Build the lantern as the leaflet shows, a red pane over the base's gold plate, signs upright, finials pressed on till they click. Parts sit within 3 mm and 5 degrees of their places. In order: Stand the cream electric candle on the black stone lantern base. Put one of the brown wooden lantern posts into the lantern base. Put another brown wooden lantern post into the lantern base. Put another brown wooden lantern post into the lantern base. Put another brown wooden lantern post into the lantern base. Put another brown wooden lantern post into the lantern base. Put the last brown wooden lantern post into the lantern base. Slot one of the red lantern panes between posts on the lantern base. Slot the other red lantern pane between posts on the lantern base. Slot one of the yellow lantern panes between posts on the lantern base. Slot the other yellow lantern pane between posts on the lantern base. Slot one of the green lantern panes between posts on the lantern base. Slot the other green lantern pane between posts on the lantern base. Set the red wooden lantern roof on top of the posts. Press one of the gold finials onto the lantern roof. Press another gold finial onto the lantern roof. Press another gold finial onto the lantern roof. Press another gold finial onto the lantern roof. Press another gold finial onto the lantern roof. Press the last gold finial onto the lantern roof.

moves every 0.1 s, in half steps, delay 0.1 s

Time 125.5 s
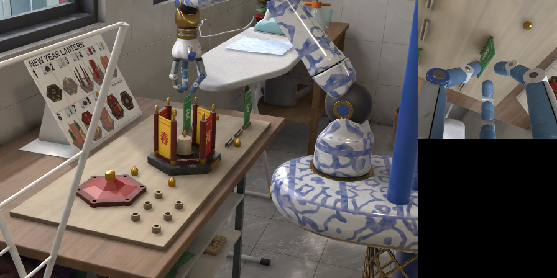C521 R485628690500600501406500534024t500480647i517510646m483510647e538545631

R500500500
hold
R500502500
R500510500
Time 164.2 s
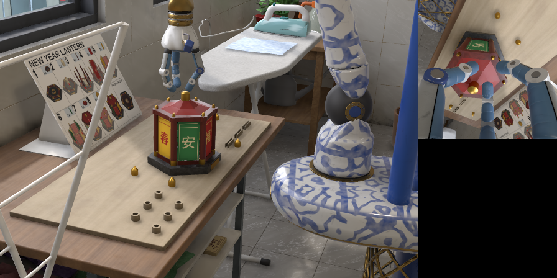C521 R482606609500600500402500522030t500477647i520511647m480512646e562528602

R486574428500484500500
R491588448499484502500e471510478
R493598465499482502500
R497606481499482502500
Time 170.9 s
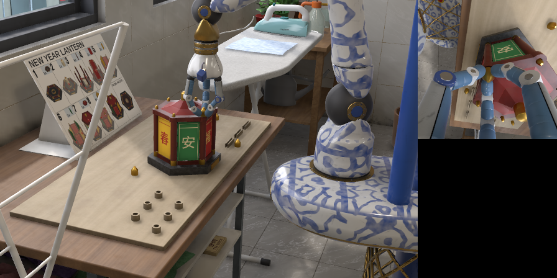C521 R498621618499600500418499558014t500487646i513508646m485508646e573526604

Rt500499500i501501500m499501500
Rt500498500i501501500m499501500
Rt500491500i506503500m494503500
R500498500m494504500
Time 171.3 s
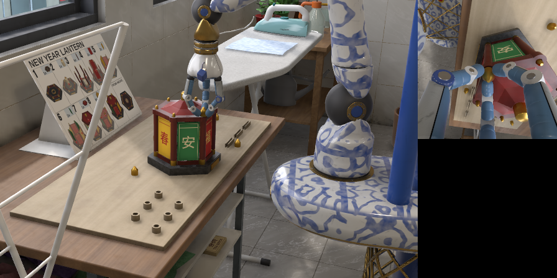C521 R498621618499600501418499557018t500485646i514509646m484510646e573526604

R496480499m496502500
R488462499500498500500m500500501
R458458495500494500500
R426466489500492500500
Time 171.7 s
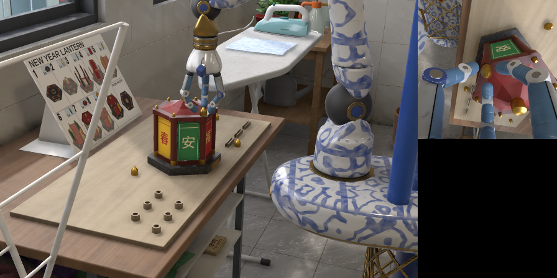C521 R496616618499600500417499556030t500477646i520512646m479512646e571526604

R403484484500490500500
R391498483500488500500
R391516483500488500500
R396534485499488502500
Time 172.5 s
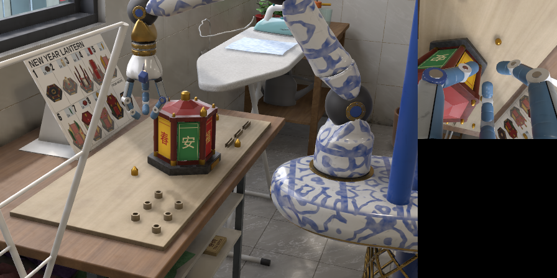C521 R460624612501600501410500543030t500477646i520512646m480512647e538540600

R478606498499488504500e456536492
R488596499499490502500e465532493
R497572497499494502500
R500542500
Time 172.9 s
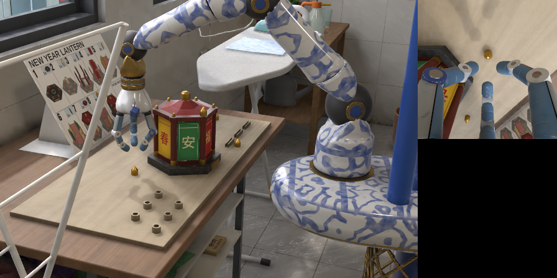C521 R455647611500600501406500535030t500477646i520512646m480512647e527549599

R502520501499498502500
hold
hold
hold
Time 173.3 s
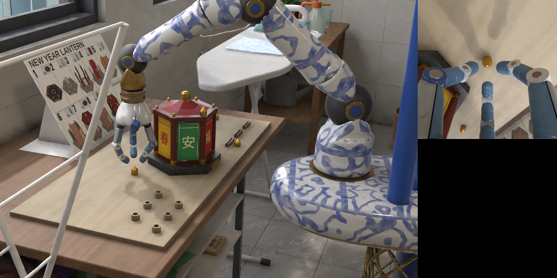C521 R455651611500600501406499534030t500477646i520512646m480512647e526549599

R500510500
R500522500
R500532500
R500534500t500502501i499499501m503498500
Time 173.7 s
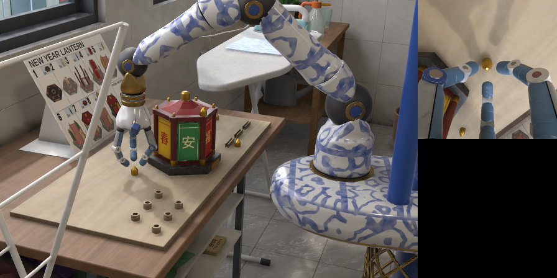C521 R455655611500600501406499534030t500477646i520512646m480512647e525551599

R500528500t500504501i497498501m505497500
R500518500t500505500i496498500
R500508500t500506500i495497500m505497500
Rt500506500i495497500m505497500
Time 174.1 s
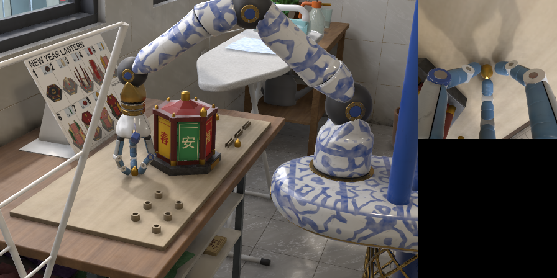C521 R455659611500600501406499534020t500483647i516510647m485509647e523553599

Rt500505500i495497500m505497500
Rt500501500i495497500m501499500
Rt500509495i489493493m511493493
Rt500518490i479488485m522487485
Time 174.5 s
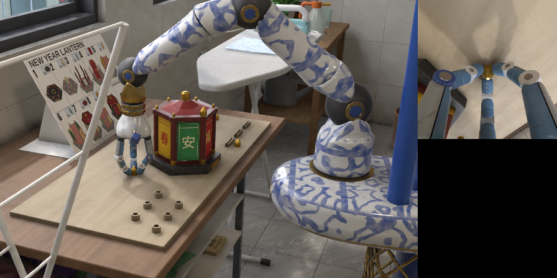C521 R455659611499600501406499534014t500485647i513508648m487507647e523553599

Rt500519489i479487484m523487484
Rt500517491i480489487m521488486
R500496500t500516491
R500480500
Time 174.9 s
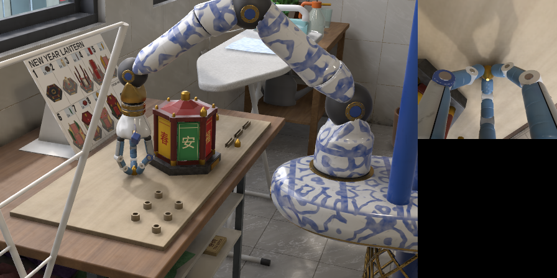C521 R455659611500600501406499534012t500487646i512508646m488507646e524553599

R502458501500498500500
R504430501500496500500
R506412502500494500500
R510400501500494500500t500517490i480487486m522487485
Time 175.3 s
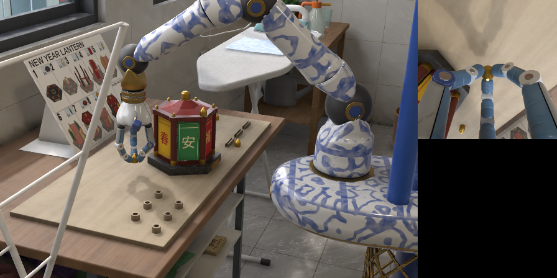C521 R455648611499600501405499532012t500487646i512508646m488507646e527549600

R518398503501494498500t500519489i477486484m525486482
R526402505501492498500t500521488i475484482m527485480
R537406508501492498500t500522487i474484480m528484479
R555422511501494498500
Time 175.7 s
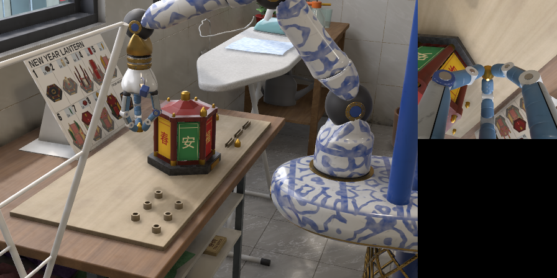C521 R459627612499600501404499527011t500487646i513507646m488507646e536541600

R571436513500494500500
R579454515501494498500
R575470514501494498500
R551492510
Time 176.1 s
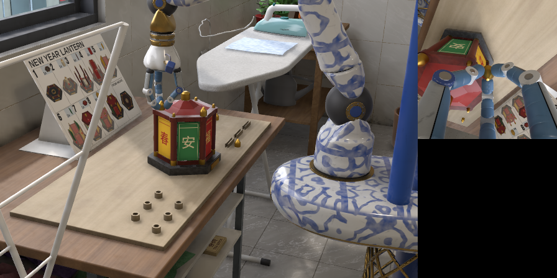C521 R475615615499600501403499523011t500487646i513507646m489507646e555531602

R528504505501498498500
R512508503
hold
hold
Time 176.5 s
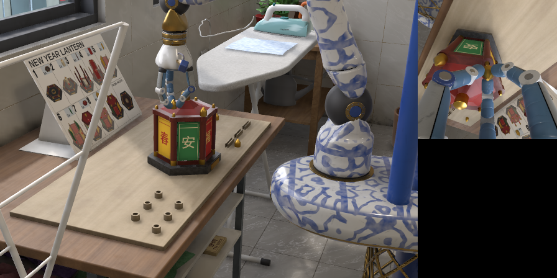C521 R479615616499600501402499522011t500487646i513507646m489507646e558530603

hold
hold
R500504500
R502508501
R502512501
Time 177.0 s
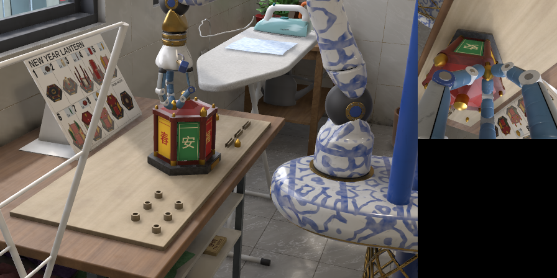C521 R479616616500600501402499522011t500487646i513507646m489507646e557530603

R502512501
R500510500
R500510500
R500510500
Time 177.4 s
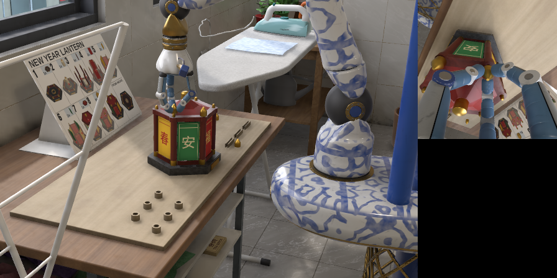C521 R480618616500600501402499522011t500487646i513507646m489507646e557530603

R500510500
R500510500
R500510500
R500510500
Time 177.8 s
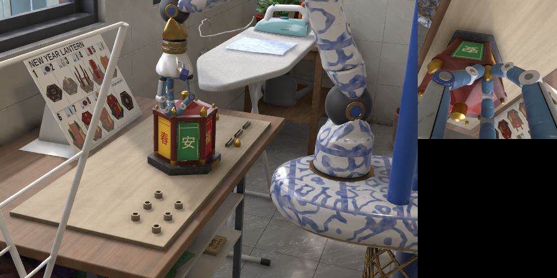C521 R480620616499600501402499522011t500487646i513507646m489507646e556530603

R500514500
R500518500
hold
hold
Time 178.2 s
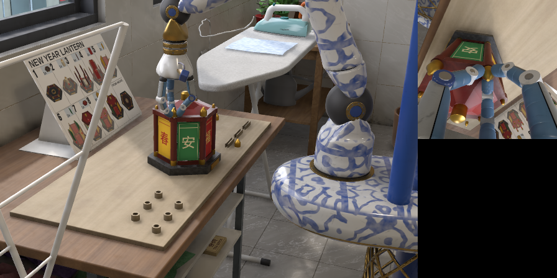C521 R480621616499600501402499522011t500487646i513507646m489507646e556530603

R500506500t500516492i480488488m520488487
R500500500t500505498i494496497m506496497
R498500499500498500500t500499500i501500500m499500500
Rt500499500i501500500m499500500
R500502500t500499499i501501499m499501499
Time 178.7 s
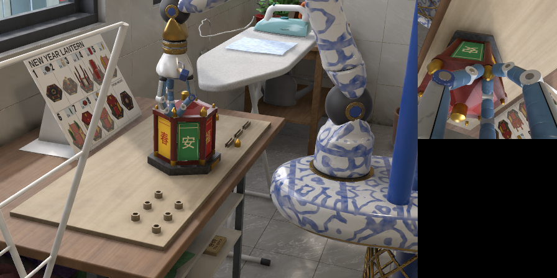C521 R480621616499600501402499522014t500486646i514508646m487507647e556530603

Rt500498499i501501499m499501499
Rt500494500i505503500m494504500
R500496500t500493501i507504501m493504501
R495482505i504502501m495503501
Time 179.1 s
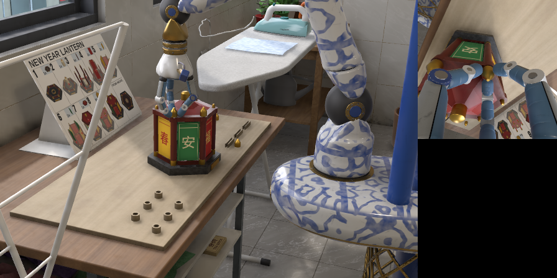C521 R480621616499600501402499521023t500481646i517510646m484510646e556530603

R488466513500502500500
R475458539500506500500
R462458566500508500500
R459470592500510500500
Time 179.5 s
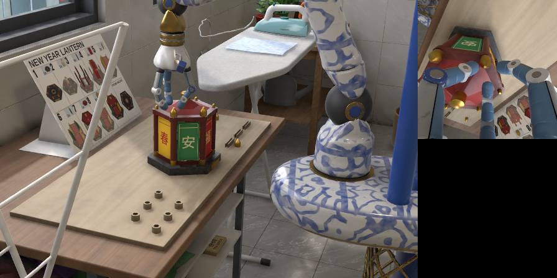C521 R477615619499600501403499523030t500477647i520512647m480512647e555531603

R464486604500510500500
R472502613500510500500
R478514614500510500500
R481526609500510500500
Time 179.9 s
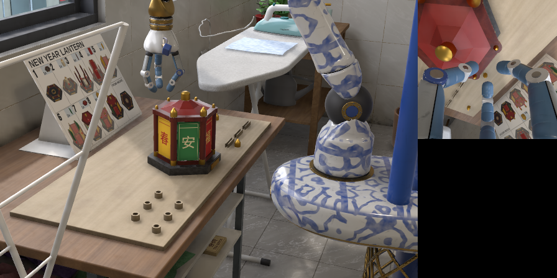C521 R469612643500600500405500531030t500477647i520512647m480512647e542538612

R484538606502512501500
R485560595501512502500
R488578582501510502500
R492594562501510502500
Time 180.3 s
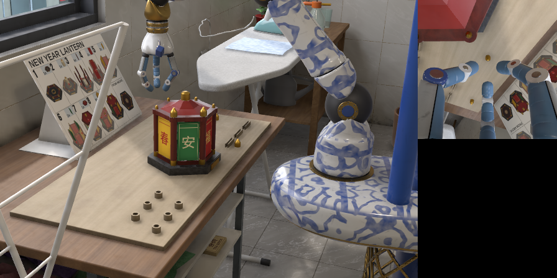C521 R466619662500600500407500537030t500477647i520512647m480512647e535544620

R494604546502510501500
R495604528502510501500
R496596514501510502500
R500572506
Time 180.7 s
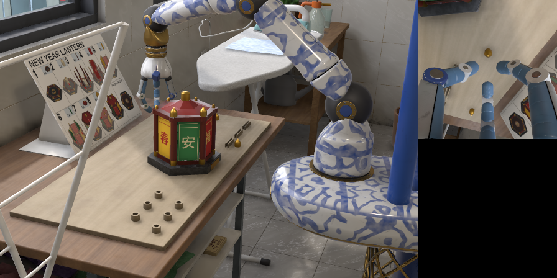C521 R464640672501600501410500543030t500477647i520512647m480512647e527553626

R499544502
R501520498500502500500
hold
hold
